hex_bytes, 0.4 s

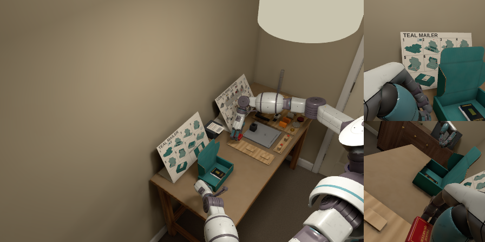R 289 1409 1389, 0 100 0, -58 0 -81, 53, tips 22 21 153, 30 94 155, 6 94 155. L 38 1349 920, 25 81 54, 76 18 -63, 0, tips 21 -50 153, 30 -64 154, 6 -63 154. Base. Camera 1493, -5 66 75, 100 8 0

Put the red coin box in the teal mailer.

85D9057C78017FF838ADF800800800800800800800800800800800800800800800FFF800800800800800800800800800800800800
